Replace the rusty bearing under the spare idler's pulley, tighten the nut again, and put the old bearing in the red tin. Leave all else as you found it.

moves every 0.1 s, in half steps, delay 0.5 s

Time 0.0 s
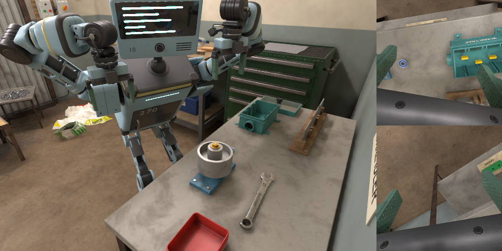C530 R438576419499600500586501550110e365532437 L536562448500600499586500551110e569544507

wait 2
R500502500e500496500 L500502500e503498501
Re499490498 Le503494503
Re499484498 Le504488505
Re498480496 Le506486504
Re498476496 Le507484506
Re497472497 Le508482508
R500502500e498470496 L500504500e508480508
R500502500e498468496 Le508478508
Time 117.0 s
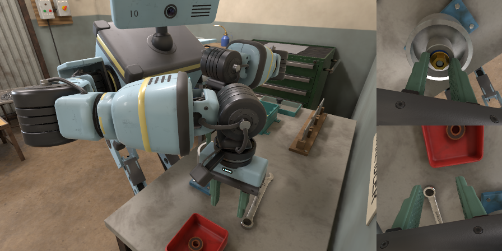C530 R519592328500600500415500553045e442542335 L518587376500600500401500483027e567548433

L500500500500390500500
L500500500502390499500
L500500500502388499500e496486502
L500500500500388500500
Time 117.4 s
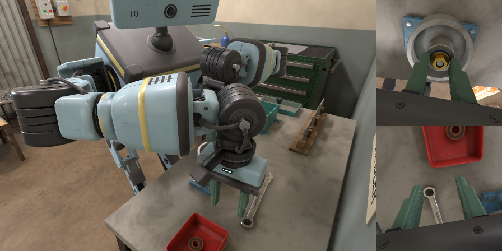C530 R519592328500600500415500553045e442542335 L518587376500600500447500415027e567546434

L500500500500390500500
L500498500500390500500e497480503
L500500500500388500500
L500500500500388500500
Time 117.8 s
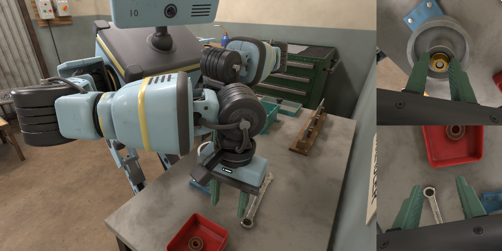C530 R519592328500600500415500553045e442542335 L518587375500600500527500404027e567543434

L500500500500388500500e498482505
L500500500502390499500
L500500500502390499500e493476505
L500500500500390500500
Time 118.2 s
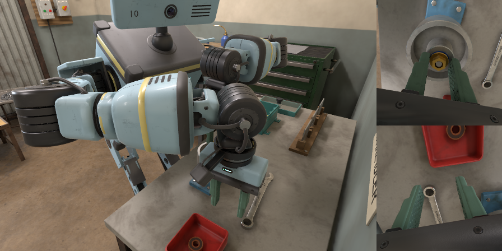C530 R519592328500600500415500553045e442542335 L518587376500600500589500455027e567539435

L500498500500388500500
L500500500500390500500e493478505
L500500500499392498500
L500500500500400500500
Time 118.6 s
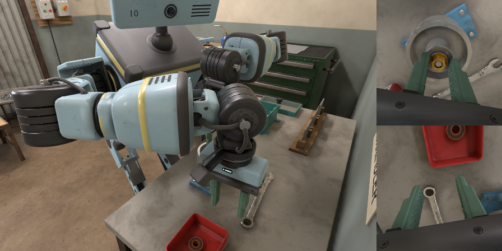C530 R519592328500600500415500553045e442542335 L518587375500600500593500536027e566535436

L500500500500418500481e493482503
L502500499500452500500
L500500500500484500500
hold
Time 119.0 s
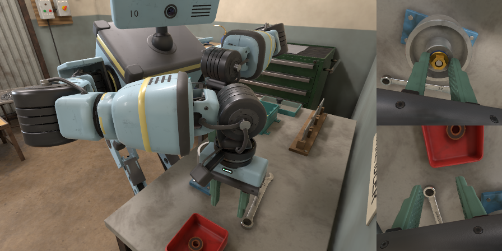C530 R519592328500600500415500553045e442542335 L518587376500600500536500593027e564530437

L500500500500506500500
L500500500500536500500
L500500500500572500500
L500500500500596500500e507518497
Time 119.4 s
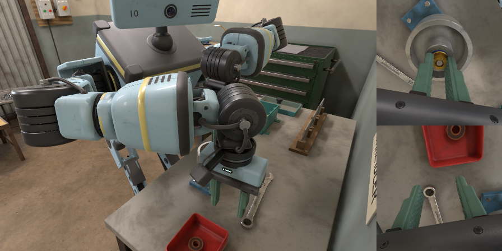C530 R519592328500600500415500553045e442542335 L518587375500600500497500600016e563528438

L501500502501606502500
L501500502501610502500
L501500502500610500500e505518496
L501500502500610500500
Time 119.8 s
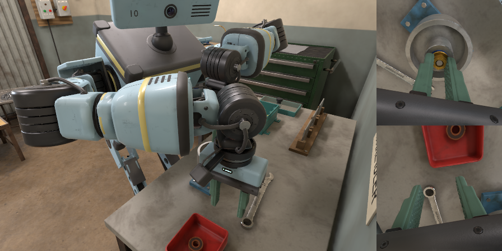C530 R519592328500600500415500553045e442542335 L518587375500600500524500597016e564530437

L501500502500612500500
L501500502500612500500e505520496
L502500504501610502500
L502500504501610502500e504512498
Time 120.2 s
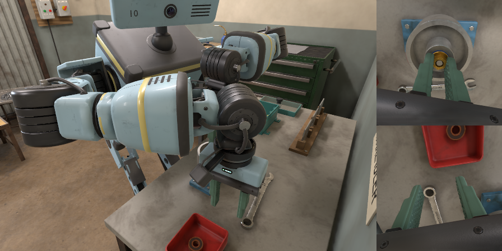C530 R519592328500600500415500553045e442542335 L518587375500600500587500549016e566535436

L502500504500612500500
L503500503500612500500
L503500503500612500500
L503500503500610500500e501510497
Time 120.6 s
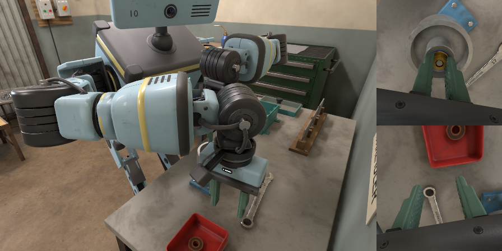C530 R519592328500600500415500553045e442542335 L518587375500600500595500468016e566539435

L503500501500610500500
L503500501500612500500
L503500501500610500500e501514497
L504500500500610500500
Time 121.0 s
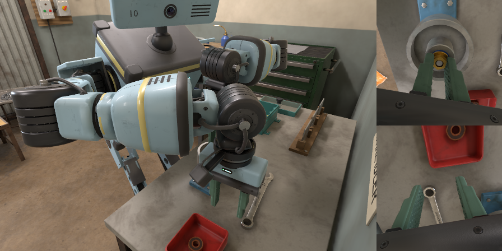C530 R519592328500600500415500553045e442542335 L518587375500600500539500408016e567543434

L504500500500612500500e503508501
L502500499500612500500
L502500499500610500500
L502500499498610501500e502508499
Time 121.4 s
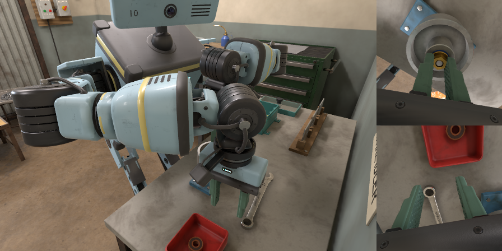C530 R519592328500600500415500553045e442542335 L518587375500600500459500409016e567546433

L502500499498608501500
L502500499500598500500
L502500499500582500500
L502500499501548502500
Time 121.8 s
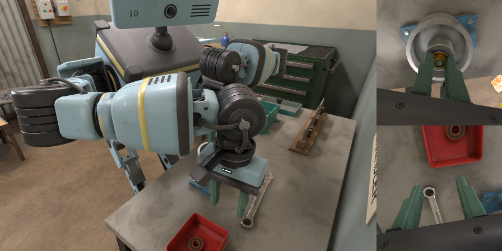C530 R519592328500600500415500553045e442542335 L518587376500600500405500470016e567548433

L500500500500518500500
hold
hold
L500500500500498500511
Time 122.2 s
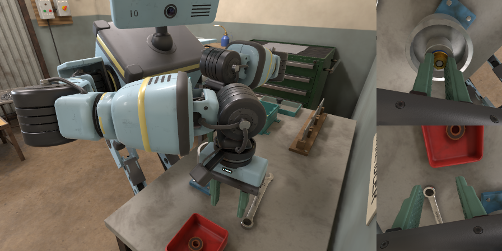C530 R519592328500600500415500553045e442542335 L518587376500600500409500541016e567550433

hold
hold
hold
L500500500500480500500e501490502
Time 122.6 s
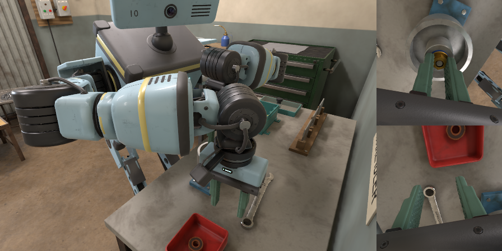C530 R519592328500600500415500553045e442542335 L518587376500600500412500548016e567551432

L500500500500442500500
Re500498500 L500500500500412500500e500472506
L500500500500394500500e499460507
L500500500500386500500
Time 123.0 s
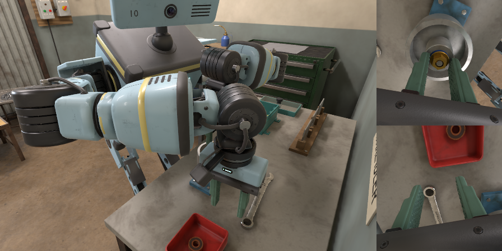C530 R519592328500600500415500553045e442542335 L518587376500600500412500548027e567551432

L500500500500384500500
L502500499500384500500e500484504
L500500500500382500500
L500498500502382499500e498480505
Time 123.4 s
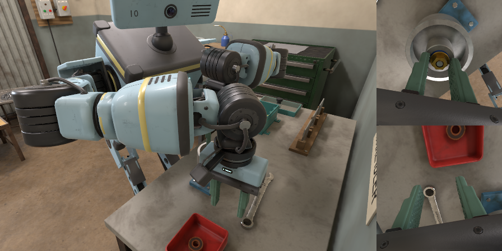C530 R519592328500600500415500553045e442541335 L518587376500600500400500490027e567545434

L500500500502384499500
L500500500499384498500
L500500500500384500500e498482505
L500498500500386500500
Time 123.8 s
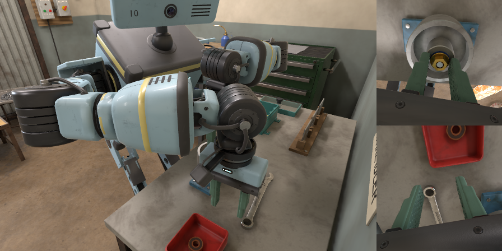C530 R519592328500600500415500553045e442542335 L518587376500600500444500417027e567542435

L500500500502388499500
L500500500500392500500
L502500499500390500500
L500500500500384500500e495480504
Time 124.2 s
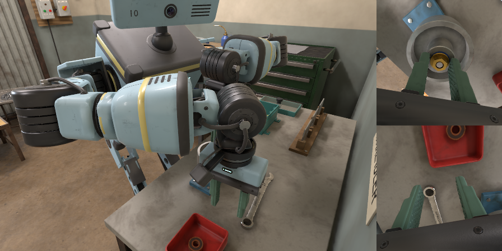C530 R519592328500600500415500553045e442542335 L518587375500600500527500404027e567538435

L500500500500382500500
L500500500502388499500e492474506
L500500500502400499500
L500498500500422500481
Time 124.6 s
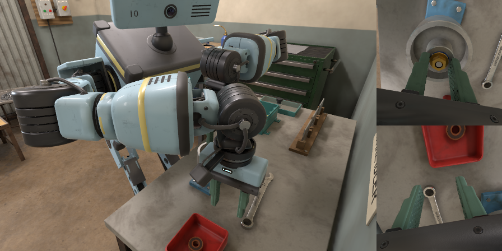C530 R519592328500600500415500553045e442542335 L518587375500600500590500456027e566536436

L500500500500460500500
hold
L503500501500500500500
L501500502500514500500
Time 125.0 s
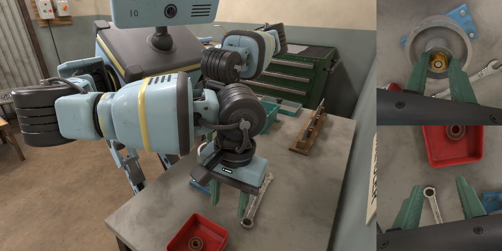C530 R519592328500600500415500553045e442542335 L518587375500600500596500528027e565532437

L501500502500550500500
L501500502500586500500e506514498
L503502501500606500500
L503502501500614500500
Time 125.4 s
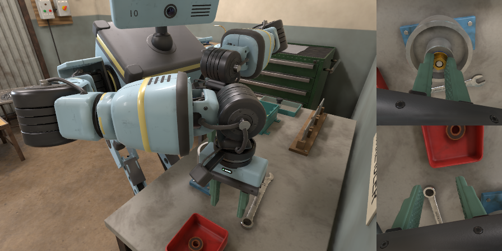C530 R519592328500600500415500553045e442542335 L518587375500600500585500552016e564530437

L503502501500618500500e507522497
L503502501500620500500
L503502501500618500500
L503502501500618500500e506518498
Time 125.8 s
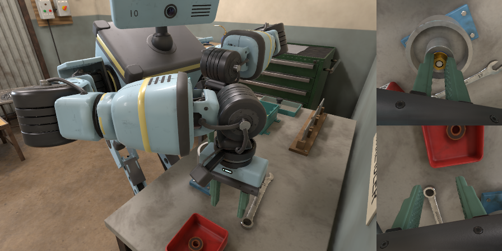C530 R519592328500600500415500553045e442542335 L518587375500600500600500500016e565533436

L503502501501618502500
L503502501501618502500
L503502501500618500500e504516498
L503502501500618500500
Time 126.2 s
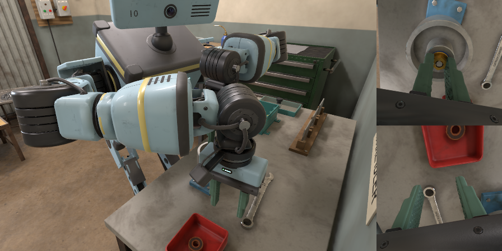C530 R519592328500600500415500553045e442542335 L518587375500600500564500423016e566538435

L503502501500618500500
L503502501500614500500e504514500
L503502501500602500500
L503502501501578502500
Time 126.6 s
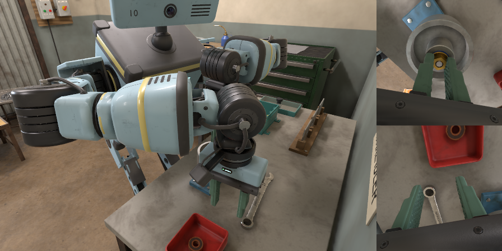C530 R519592328500600500415500553045e442542335 L518587375500600500493500400016e567541435

L503500501501542502500
hold
hold
L503500501500500500514
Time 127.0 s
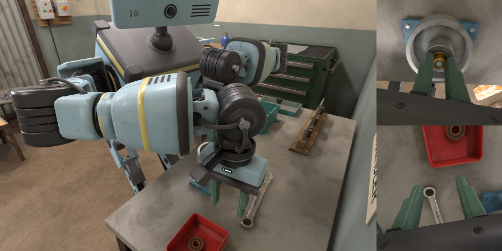C530 R519592328500600500415500553045e442542335 L518587375500600500415500447016e567545434

hold
L500500500
hold
hold
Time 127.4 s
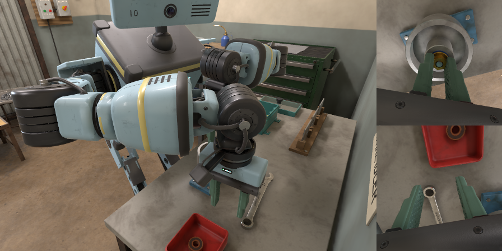C530 R519592328500600500415500553045e442542335 L518587375500600500407500463016e567546433

L500486500
L500466500
L501454502500490500500e496470506
L504454505500476500500e497466508
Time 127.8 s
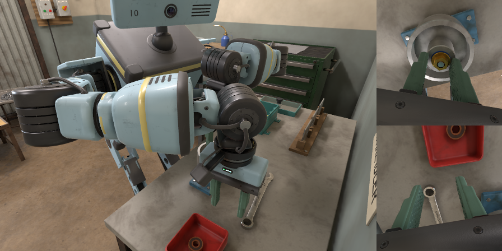C530 R519592328500600500415500553045e442542335 L518587376500600500407500463030e567546434

L505460507500466500500
L505470507500460500540
L508480509500446500500
L513482514500428500500e509478516
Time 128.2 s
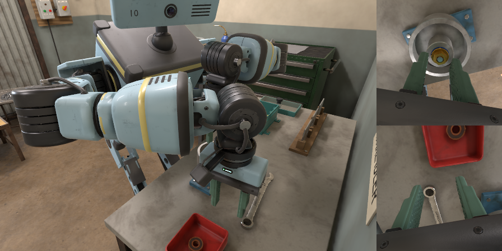C530 R519592328500600500415500553045e442542335 L518581376500600500408500461030e566542434

L513488516502418499500e510476519
R501500502 L511492517502416499500e510478519
R511500511 L511498517500416500500
R525500522 L513500516499418498500
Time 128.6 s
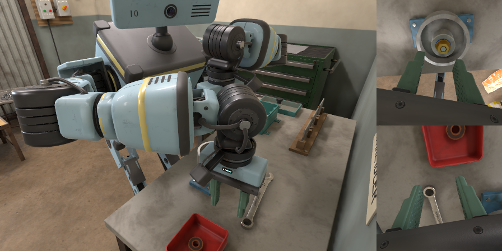C530 R519592328500600500415500553045e442542335 L519575377500600500421500439047e566538435

R546500541 L514500518500416500500
R563500556 L511500517500416500500e511482521
R572500563 L513500516502416499500e507476521
R572500563 L513498516502416499500e507478521
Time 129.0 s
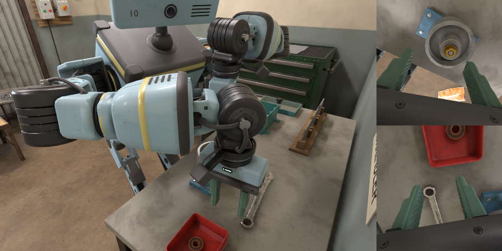C530 R520592329500600500415500553045e443542335 L522572381500600500478500402070e569533440

R557500552 L511500515500422500500e509484520
R539500536 L510500513500430500500e508486518
R520500516 L506500508500456500500e505490513
R506500504 L503500503500482500500
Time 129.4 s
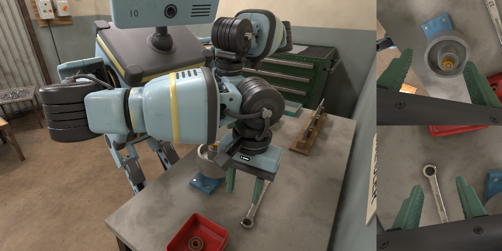C530 R530592338500600500415500553045e451542338 L525572384500600500533499406070e572531444

R500500500
hold
R500502500502500499491
R500516500502498499500
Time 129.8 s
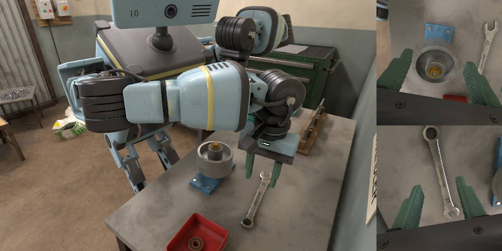C530 R541592348500600500415500553045e465541345 L527572387500600500579500438070e573526448

R498538501
R499560503500496500500e500524494
R499574503e501530493
R498572501e501530493
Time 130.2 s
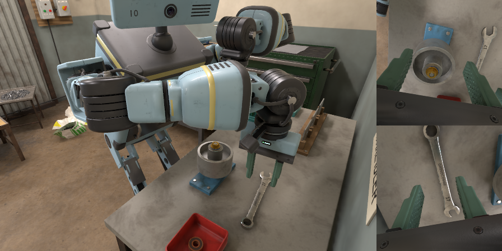C530 R542592348500600500415500553044e465542345 L527572387500600500580500440070e574526449

R500560500
R498548501
R500530500
R500516500
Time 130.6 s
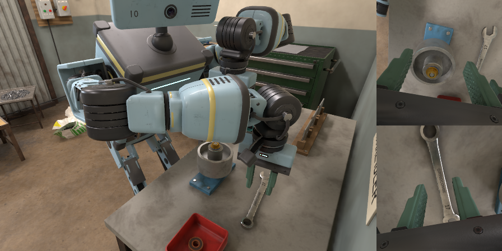C530 R541604349500600500414500551036e465547343 L527572387500600500580500439070e574526449

R500506500
hold
hold
R500506500500500500464
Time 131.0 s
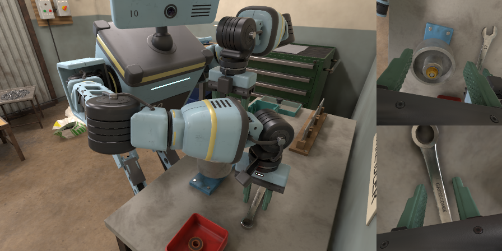C530 R541614349500600501414500551036e465552342 L527572387500600500580500439070e574526449

hold
hold
hold
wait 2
R502498499
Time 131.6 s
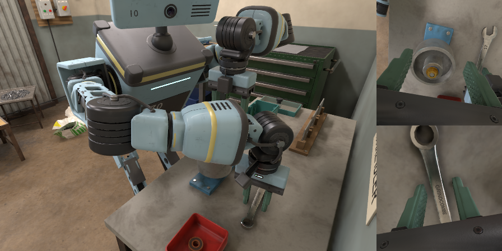C530 R541614349500600500414500551027e465552343 L527572387500600500580500439070e574526449

R502480499
R502452499
R500426500
R500412500e497456508
R500408500e500452511
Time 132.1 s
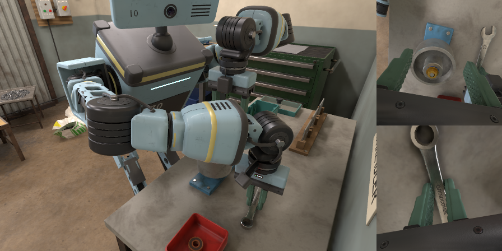C530 R541614349500600500414500551016e465552342 L527572387500600500580500439070e574526449

R498410496e498456512
R493414490e493458509
R478428474500504500500
R457448451500510500500
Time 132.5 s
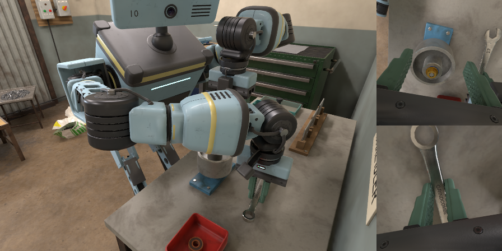C530 R541603349500600500414500551016e464545343 L527572387500600500580500439070e574526449

R436474431500512500500
R426490427500514500500e428496468
R418498439500518500500e420496469
R407500461500520500500e409500469
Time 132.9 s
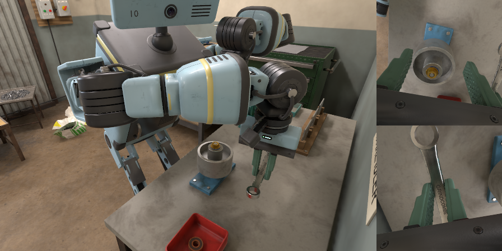C530 R540584347500600500414500551016e463536345 L527572387500600500580500439070e573526449

R401498486500520500500e400504473
R401498518503520501500e401502481 L498500501
R409500547503520501500e411498490
R420498568503518501500e425494497
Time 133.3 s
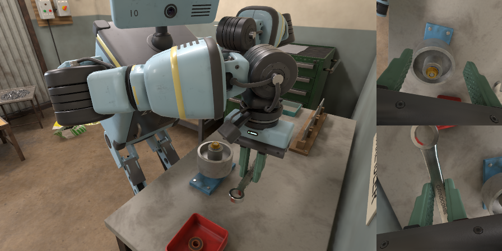C530 R526579333500600500420500559016e447535338 L527572387500600500580500439070e574526449

R432502581503514501500e437496500
R443512581503512501500
R457526564503510501500
R477536534
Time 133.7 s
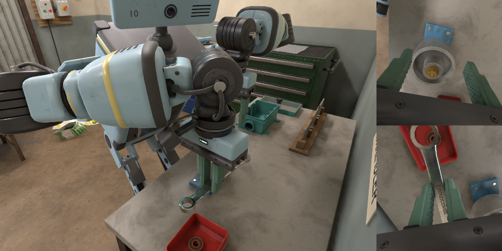C530 R505579333501600500430500571016e426536334 L527572387500600500580500439070e574526449

R496534510
R501520502500500500500
hold
hold
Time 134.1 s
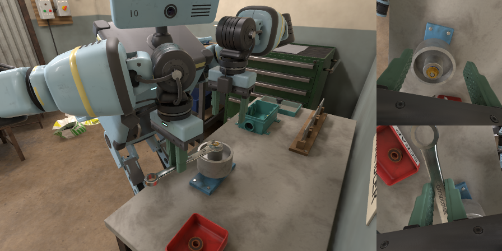C530 R491581349500600500438500578016e415536334 L527572388500600500580500439070e574526449

R507498506
R511500511
R512500512
R511500511
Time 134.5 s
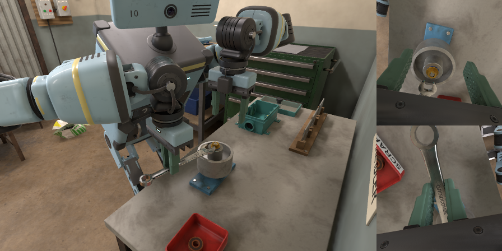C530 R489587351500600500439500579016e414538333 L527572387500600500580500439070e574526449

R509500511
R508498509
R505498507
hold
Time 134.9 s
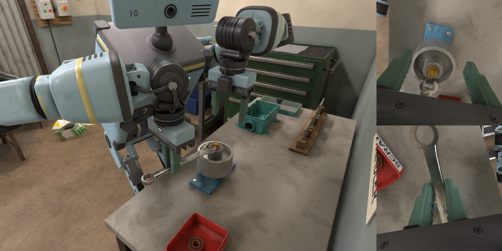C530 R490586352500600500439500579016e415538333 L527572387500600500580500439070e573526449

hold
hold
R502500506e505494502
R507500512e508488503
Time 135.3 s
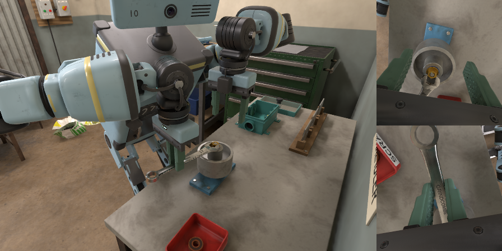C530 R492586355500600500439500579016e418537333 L527572387500600500580500439070e573526449

R510498513e514492503
R508498514
R503500512502504499500
R497500512502508499500
R494500516500512500500
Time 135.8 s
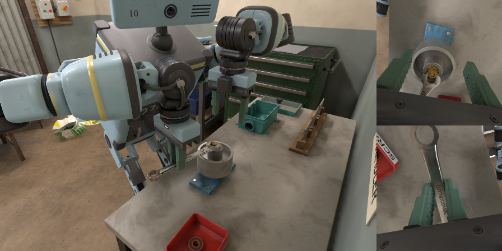C530 R493587356500600500439500579016e419536334 L527572387500600500580500439070e573526449

R493500518500516500500
R493500520502516499500
R492498523502518499500
R493498525503520501500
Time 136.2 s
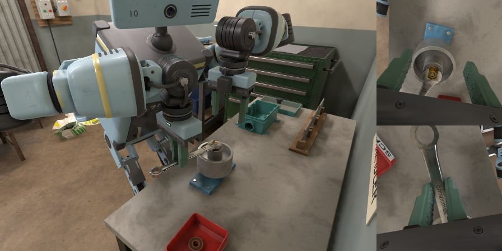C530 R493587358500600500442500581016e420536334 L527572387500600500580500439070e573526448

R494498526502522499500
R495500528502522499500
R495498528502522499500e498484505
R496498528502522499500e502486506
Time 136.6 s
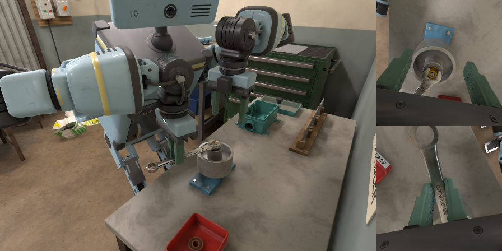C530 R491587360500600499451501587016e419535334 L527572387500600500580500439070e573526449

R497498529504520498500e503494503
R498500527504518498500e503494503
R500498526504516498500
R501498523504514498500
